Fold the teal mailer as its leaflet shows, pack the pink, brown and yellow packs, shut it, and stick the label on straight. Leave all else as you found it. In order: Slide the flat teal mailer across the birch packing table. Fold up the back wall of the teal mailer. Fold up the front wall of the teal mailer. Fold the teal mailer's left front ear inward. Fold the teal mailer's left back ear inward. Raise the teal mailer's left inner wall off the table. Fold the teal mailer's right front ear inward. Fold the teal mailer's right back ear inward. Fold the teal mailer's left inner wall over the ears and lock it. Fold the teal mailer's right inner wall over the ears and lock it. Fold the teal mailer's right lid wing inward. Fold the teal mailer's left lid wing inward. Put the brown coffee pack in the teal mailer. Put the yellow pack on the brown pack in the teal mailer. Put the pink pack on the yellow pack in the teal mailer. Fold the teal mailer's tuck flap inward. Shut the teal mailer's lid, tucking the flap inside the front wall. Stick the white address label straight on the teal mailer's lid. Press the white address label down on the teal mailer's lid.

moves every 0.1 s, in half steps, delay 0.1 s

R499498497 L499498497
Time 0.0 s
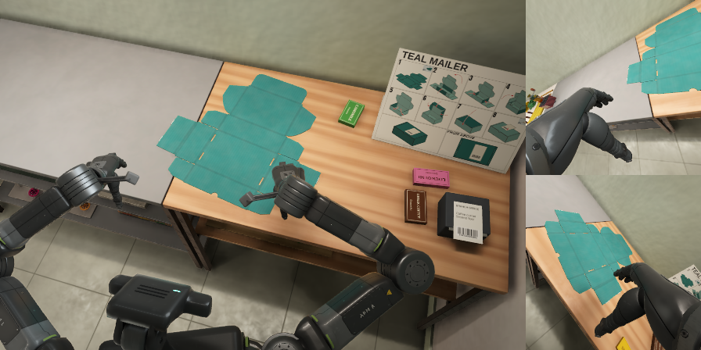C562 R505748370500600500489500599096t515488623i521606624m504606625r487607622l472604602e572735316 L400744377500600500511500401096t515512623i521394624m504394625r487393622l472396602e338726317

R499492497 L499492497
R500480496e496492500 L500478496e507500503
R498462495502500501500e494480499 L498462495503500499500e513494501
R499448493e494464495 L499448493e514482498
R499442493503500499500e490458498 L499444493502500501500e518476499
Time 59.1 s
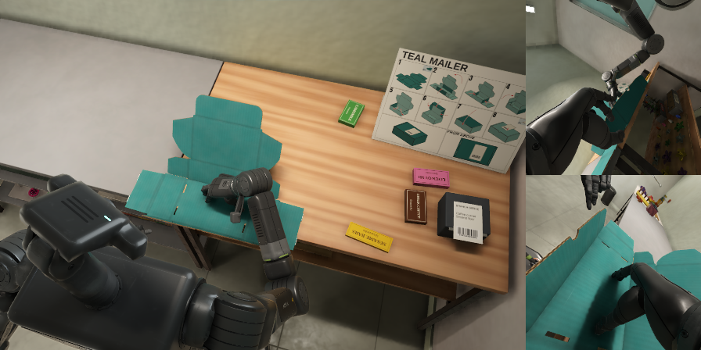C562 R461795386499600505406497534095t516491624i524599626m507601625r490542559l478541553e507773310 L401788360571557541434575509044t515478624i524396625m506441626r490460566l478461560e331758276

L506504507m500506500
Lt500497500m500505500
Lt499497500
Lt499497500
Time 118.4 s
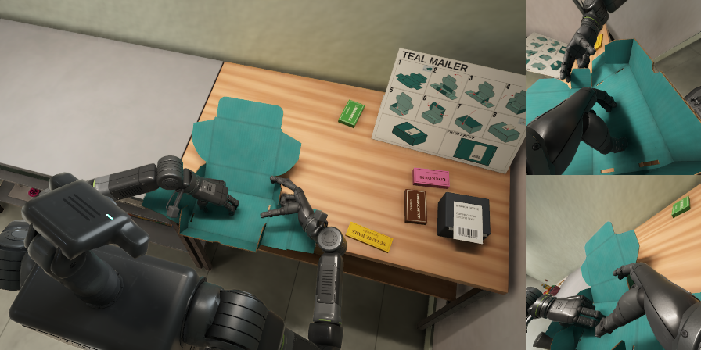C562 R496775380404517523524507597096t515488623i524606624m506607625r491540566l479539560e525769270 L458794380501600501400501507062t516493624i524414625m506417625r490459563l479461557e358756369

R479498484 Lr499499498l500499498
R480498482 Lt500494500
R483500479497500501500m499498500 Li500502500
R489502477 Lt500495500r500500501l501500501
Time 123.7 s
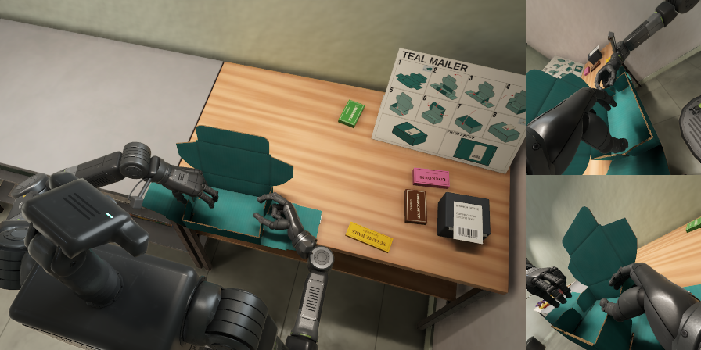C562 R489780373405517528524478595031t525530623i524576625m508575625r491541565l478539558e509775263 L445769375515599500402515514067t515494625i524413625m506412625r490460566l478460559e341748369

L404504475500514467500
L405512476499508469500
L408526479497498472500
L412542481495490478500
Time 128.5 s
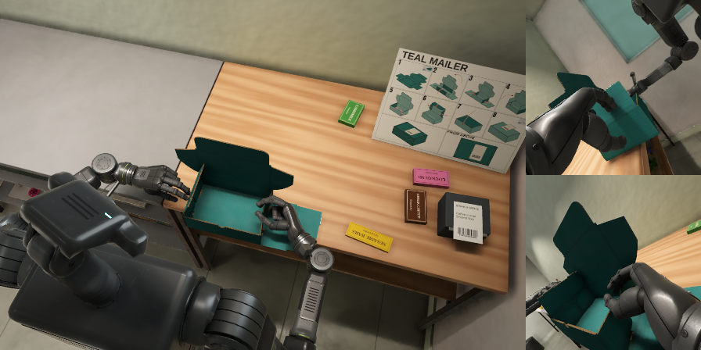C562 R489780372406517528523475594011t522540621i523565624m507566624r490541560l478540554e508775263 L431776383572567482435574516057t514489625i524417625m507417625r490460566l479461560e327756346

Rt493486503m499502501r500501501l501500501 Lm499500500
Rm499503501r500500502l501499502
Rt493486503i500501500r500499503l501499503
Rr500500502
Rt492485503i500502500r500500502 Lm500501500
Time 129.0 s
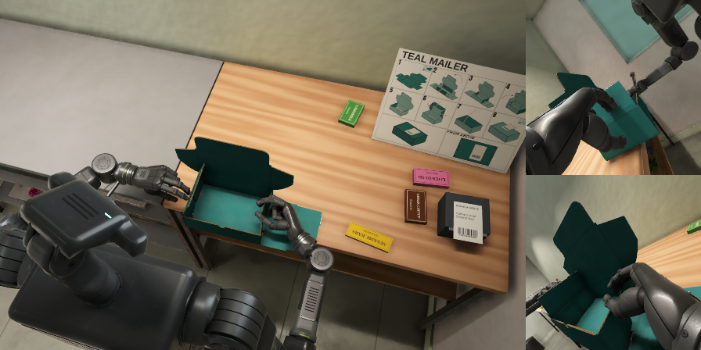C562 R489780372405517528523475594014t523539621i523568625m507567625r490541561l479540555e508775263 L431776383572567482435574516057t514489625i524417625m506416625r490460566l479461560e327756346

Rt492484502i500502500m499504500r500500502l500500502
R502516496497500501500t492484502i500503500r500499503
Rt491483503m499504501r500499503
Rt489480503m499504501r500500502l500500502
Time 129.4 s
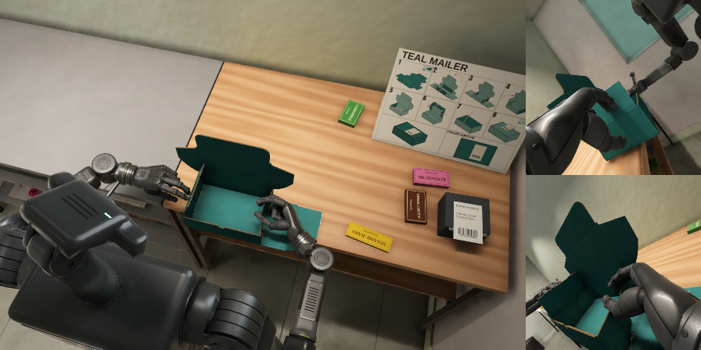C562 R489780372405517528523475594019t523537622i523571625m507569624r490541564l479540558e508775263 L431776383572567482435574516057t514489625i524417625m506417626r490460566l479461560e327756346

R502518496497500501500t487478503
R502518496t486476502m498503501r500500501l500499501 Li500498501
Rt484475501m498503501
R502520496t482474500
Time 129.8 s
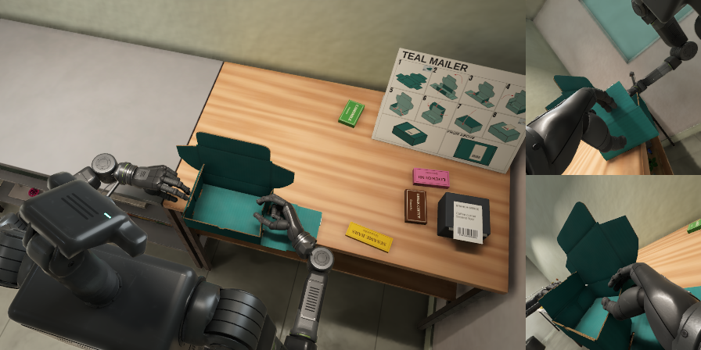C562 R489780372405517527523476594025t523532623i524572625m507572625r490540566l478540559e508775263 L431776383572567482435574516057t514489625i524417625m506417626r490460566l479461560e327756346

Rt481474499 L504500502
Rt479474498
Rt478475498
Rt477474497m497501499 Li500498499
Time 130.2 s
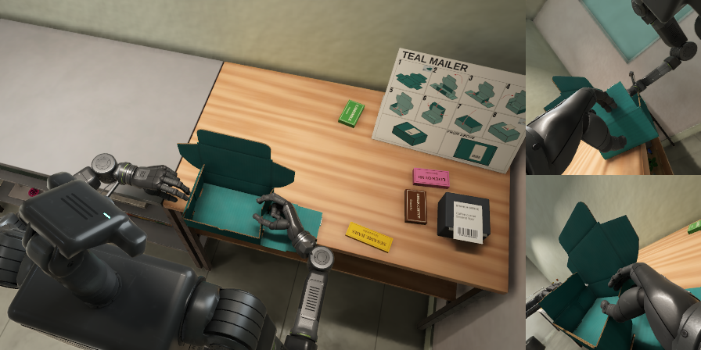C562 R489779373405517527523476594031t521527624i524572625m507573626r490540566l478539559e509775263 L431776383572567482435574516057t514489625i524417626m506417626r490460566l479461560e327756346

Rt484481499m498500499
R501530494497502501500t493496500i500498500m499497499r500500499 L510498502502500501500
R501530494492504503500t496507498i500494499m499494499r500500497l501501498 L524496500509502500500
R501526494487504505500t495515496i499490498m498490498 L536494499515504500500i501498500
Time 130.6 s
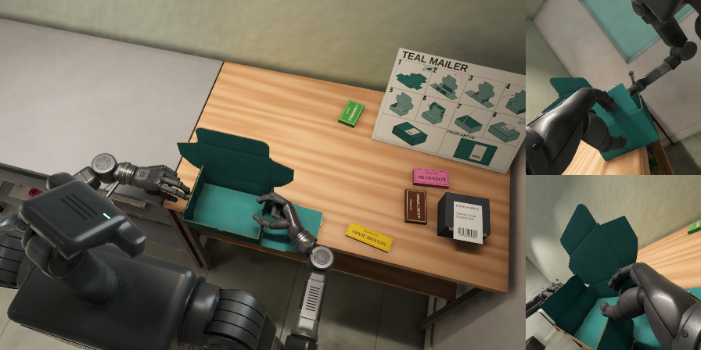C562 R489779373405517528523476594031t522526624i523572625m507572625r490540566l478539559e509775263 L431776383572567483435574517057t514489625i523417625m506417626r490460566l479461560e327757346

R501520494484504506500t493507498i499494499m499494499r500500497l501500497 L539494496521504503500i501498500
R502516496484504506500t493496501i499500500m499500500r500500497l500500498 L537498497523502506500
Rt494490503i500504501m499502501r500500497l500500498 L530504496526498510500
R500516500t495488503i501505501m498502500r500500497l500500498 L525510498526496514500
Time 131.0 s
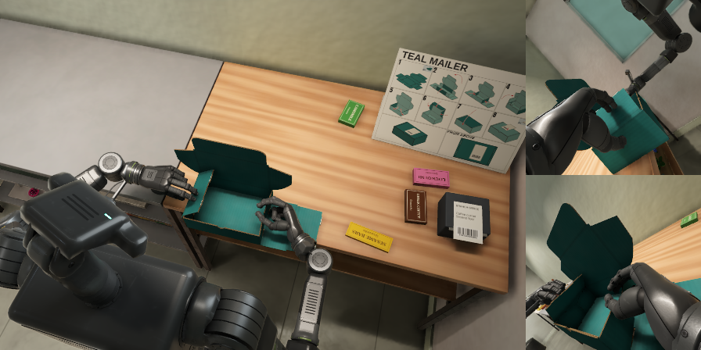C562 R489780372406517529526485595011t521540620i523564624m508567624r490540562l479540556e510774260 L438775382571570489435571527057t514489625i524417625m506417625r490460566l479461560e330758349

Rt495488503i501504501l500501498 L519514498528494520500
Rt495487502m498502500r500501499 L516518499529494522500
Ri500502500m498502501 L514520498529492522500
Rt494488502r500501501l500499501 L513522500530490521500i499500501
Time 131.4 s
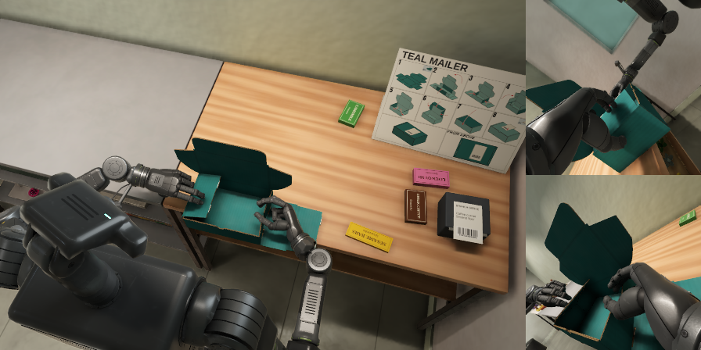C562 R489780372406517529527486595018t521536622i523569625m508569624r490540560l479541554e510774260 L441778382563578505426557537058t514489625i524415625m506417625r490460566l479461560e329755351

Rt493489502m498502501r500500502l500499502 L514524498530490521500i499501501
Rt492489502i500501500m498502501r500500503l500499503 L512522499526490516500i499502501e498488514
L508514502515494511500i500503500e498492510
Rr500500502l501500502 L503506503506498505500
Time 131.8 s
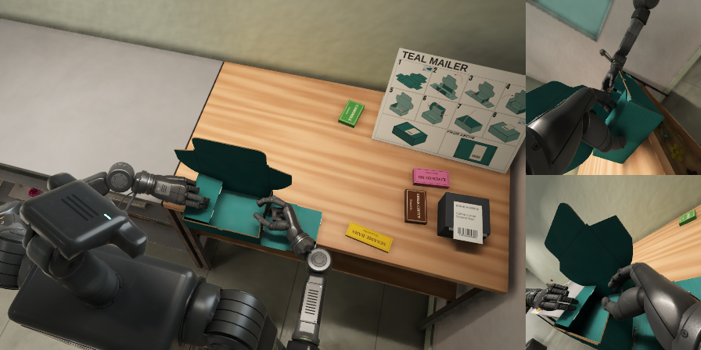C562 R489780372406517529527486595022t523533623i523571625m508569625r490541562l478540556e510774260 L443782382552582524418540541057t514489625i523416626m506417625r490460566l479461560e328752354

Rm498502500
Rr500500502
Rt492490501l500500501 Lt501499500m500502500
L505506504502494510500t501493500m500507500
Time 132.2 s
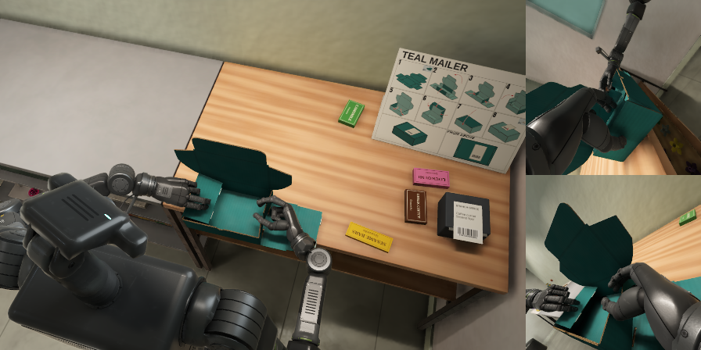C562 R489780372406517529526487595023t523533623i523571625m508569625r491541564l479540558e511774260 L443782382550583526417537542057t515489625i524417626m506417625r490460566l479461560e328752355

R504518502 L508510506504490520500t500489500i500499500m500512500
R503518503 L510512507508486526500t500489500m500507500
R505518504 L508512506507486528500t500496499i500504500m500500499l500500499
L506514505507484528500t500497499r500499498
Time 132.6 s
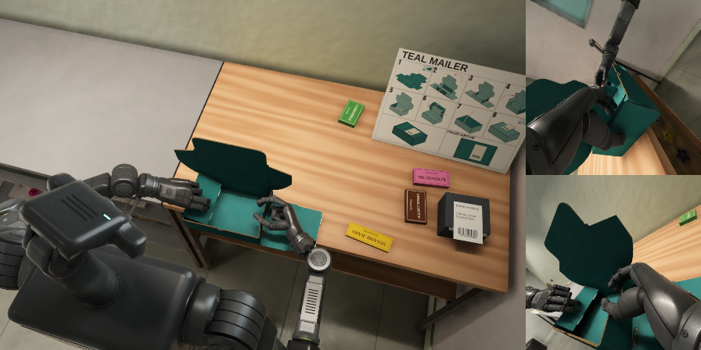C562 R489780372406517528526487596024t524531623i523571625m508569624r491541565l479539558e511774261 L443784382538587532411525537047t515483625i524417626m506425626r490460566l479461559e330752356

L506514505506486529500m500500499l500500498
L506514507508486530500t501494500i499506500m500503500
L503514508508486530500t501494500r500500499
L502514510509486528500t501494500i499504500m500503500l500500499
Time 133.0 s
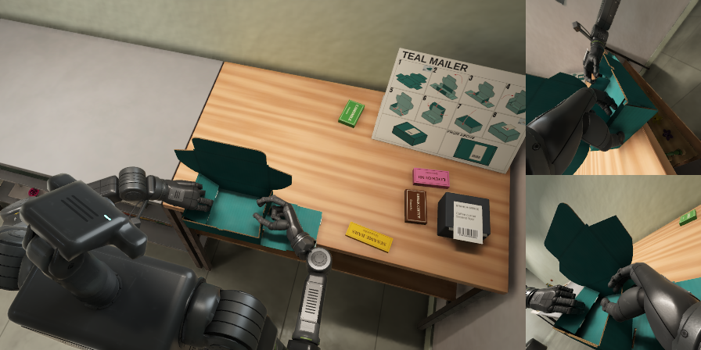C562 R489780372406517528526486596024t524531623i523571625m508568624r491541565l479539558e511774261 L443786383519590539405507530042t515480624i524422625m506426625r490459564l479460558e337756358

L503514508507486528500t501493499i500505500m500504500r500500499
L503512508507486528500t502492498i500505499m500504499r500500499l500500499
L504512506505486527500t502491498i500506499m500505499r499500498l501500499
L506512505506488525500t502490498i499505499m500504499l501500498
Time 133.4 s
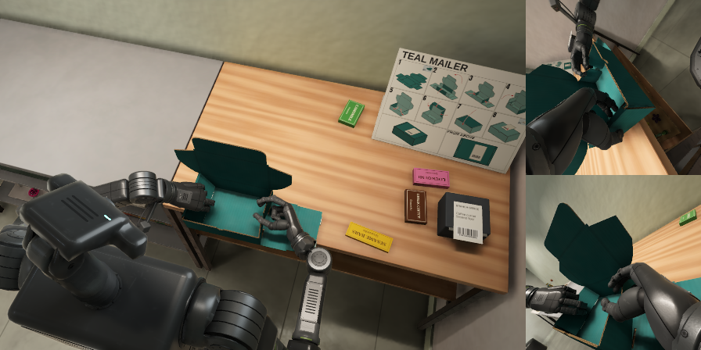C562 R489780372406517529526486595024t524531623i523571625m508568624r491541565l479539558e511774261 L442787384502590544403491522034t515477624i524426625m506430625r490459563l478460557e345758361

L507512503506488525500t501490499i499504500m500504500r500499498
Lt502488498i499503500m500504499l500499498
L503508503500496509500t502486497i500503500m500504499r500499498
L503506503t502485497i500503500m500504499r500499498l500499498
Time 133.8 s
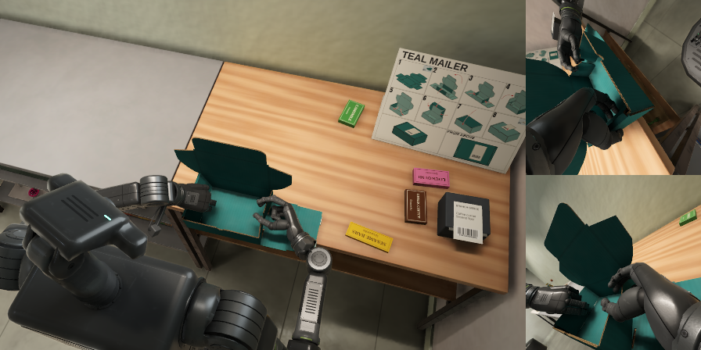C562 R489780372406517528526486595024t524531623i523571625m508568624r491541565l479539558e511774261 L442788384485587547404476514027t515475623i523431625m506434624r490459560l479460555e353760364

Lt502487498r500499497l500499498
Lt502491499i500501500m500502500l500499498
Lt502495499i500498500m500500501r499499498l500499498
R504518502 L504506502t502488498i500501500m500501500l501500500
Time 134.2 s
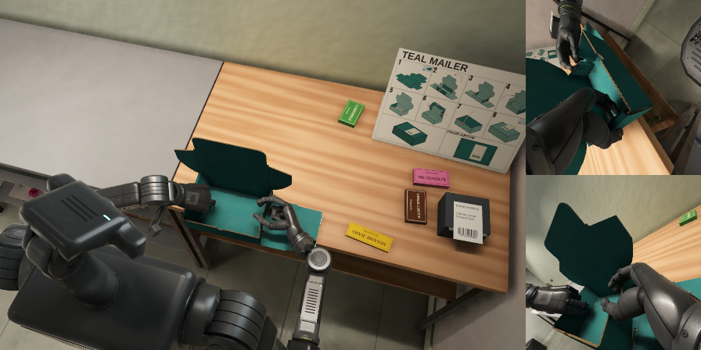C562 R489780372406517529526486595024t524531623i523571625m508568624r491541565l479539558e511774261 L442788384484587547404475513025t515474624i523432625m506435624r490458557l478459552e354760364

R503518503 L498506504t503479494i499507498m500505498r499500500
R505518504 L495504502498502499500t503477493i499508498m500506497
R505518504 L495502502497504497500t503477493i499509498m500509497
R505518504 L497500501496504494500t503479494m500508498
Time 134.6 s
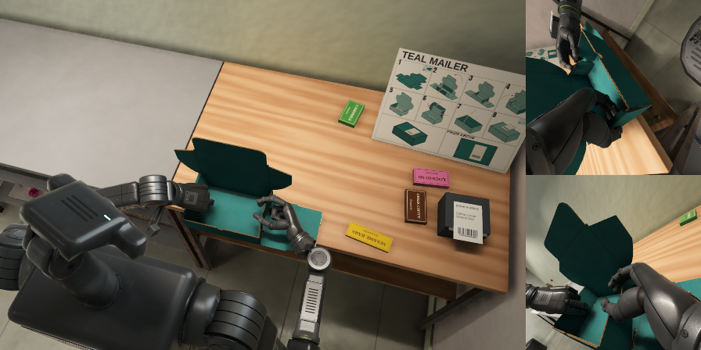C562 R489780372406517528526486596025t523530623i523571625m508568624r491541565l479539558e511774261 L441788385485587547404475514017t515469623i523436624m506438623r489457557l479459552e353760364

R505518504 L499500502495504491500t503480493i499507498m500507498
L500500500496504494500t503479492i499507498m499508497
L500500500498504495500t503479492i499508498m499509497r500500499l500500499
L503500499497504497500t503479492m499509496
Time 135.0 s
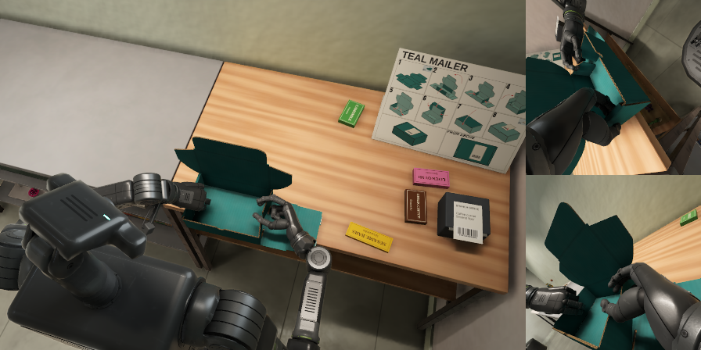C562 R489780373406517528526486595026t523529623i523571625m508568624r491541565l479539558e511774262 L439788385489588546403480516006t515463621i522442623m506442623r489457557l479459552e349759363

L503502499t503479492i500507498m500510496
Lt503478491i500509497m500512495r500499499
Li499509497
Lt503477491m499513495
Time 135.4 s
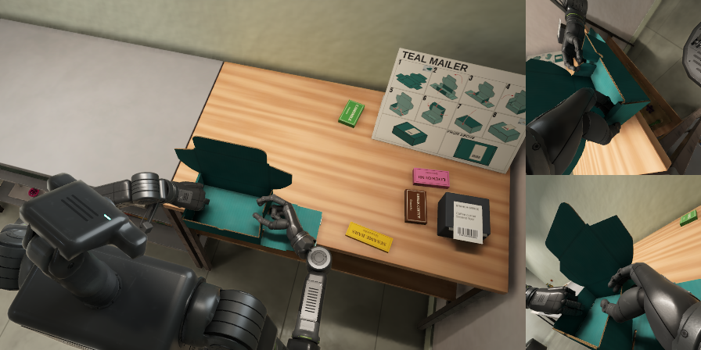C562 R489780373406517529526486595026t523529623i523571625m508568624r491541565l479539558e511774262 L439788385491588546403481517005t515462622i523442623m507443624r490457556l478459551e347758362

Lt503477490m498512494
hold
hold
R505518503502500501500 L502504501493506490500
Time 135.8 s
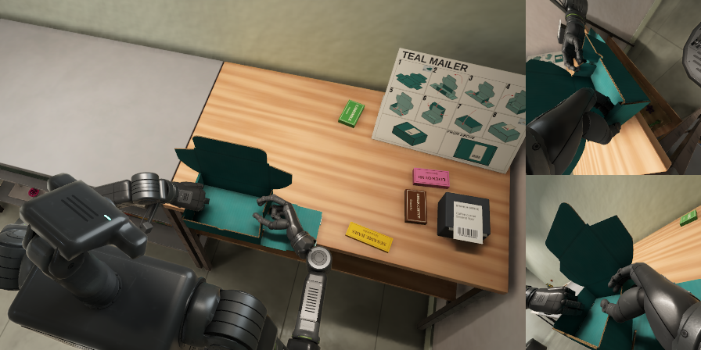C562 R489780373406517529526486595026t523529623i523571625m508568624r491541565l479539558e511774262 L439788385491588546403481517004t515462622i522443623m505443624r490457556l478459551e347758362

R505518503507500499500 L499504502490510480500t503482493i500506498m501509495
L497504501486514474500t503485495i500504499m501507497
L497506501488514474500t502488496i500503499
L498510499489512477500t502490497i500502499m499506497
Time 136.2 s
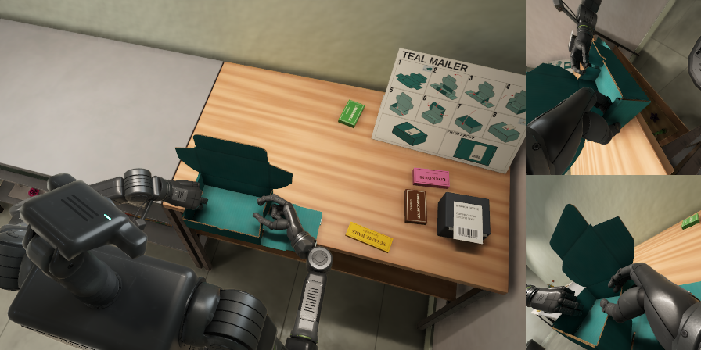C562 R489780373406517529526482595026t524529623i523571625m508568624r491541565l479539558e509775262 L439788385505591541403495524004t515462623i523442624m506443624r490457556l478459551e341757361

L501514498491508482500t502492498
L503518499t502494498i500502499m500505497
L503524499495502496500t502494499i500501500m500505498
L503528499496502498500t503495499
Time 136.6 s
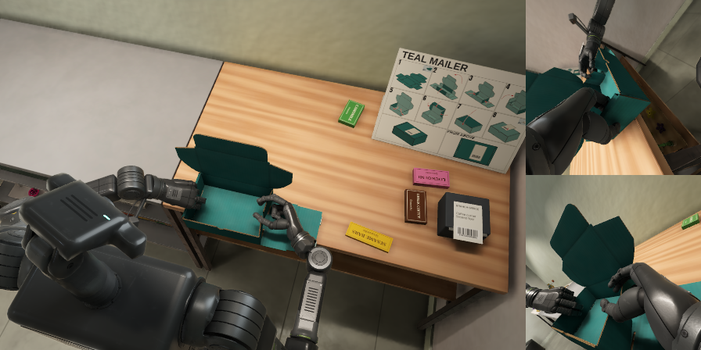C562 R489780373406517529526482595026t524529623i523571625m508568624r491541565l479539558e509775262 L439788385516591538404505528005t514462622i523442624m506443624r490457556l478459551e335755358

L503532499t502493498m500503499
L503532499
L503532499t503494499
hold
